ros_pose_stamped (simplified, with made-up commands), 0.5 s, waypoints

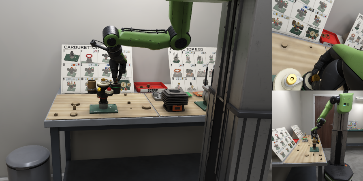R 289 -406 151, 3 3 -100, -35 -94 -4, 11, tips 12 32 124, 24 59 125, 6 58 124, -10 41 58. Base. Camera 221 719 414, -2 -96 -27, -100 1 4
pose: {position: {x: 0.2893, y: -0.4056, z: 0.1505}, orientation: {x: -0.984, y: 0.178, z: -0.013, w: 0.018}}
gripper: {position: 0.0115}
thumb: {thumb_x: 0.0121, thumb_y: 0.0321, thumb_z: 0.1239}
index: {index_x: 0.0236, index_y: 0.0590, index_z: 0.1249}
middle: {middle_x: 0.0062, middle_y: 0.0581, middle_z: 0.1240}
ring: {ring_x: -0.0099, ring_y: 0.0410, ring_z: 0.0575}
base: {forward: 0.0000, left: 0.0000, turn_left: 0.000}

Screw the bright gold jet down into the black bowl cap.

pose: {position: {x: 0.2904, y: -0.4066, z: 0.1502}, orientation: {x: -0.989, y: -0.146, z: 0.004, w: 0.016}}
gripper: {position: 0.0162}
thumb: {thumb_x: 0.0133, thumb_y: 0.0300, thumb_z: 0.1239}
index: {index_x: 0.0236, index_y: 0.0611, index_z: 0.1249}
middle: {middle_x: 0.0062, middle_y: 0.0602, middle_z: 0.1239}
ring: {ring_x: -0.0100, ring_y: 0.0407, ring_z: 0.0581}
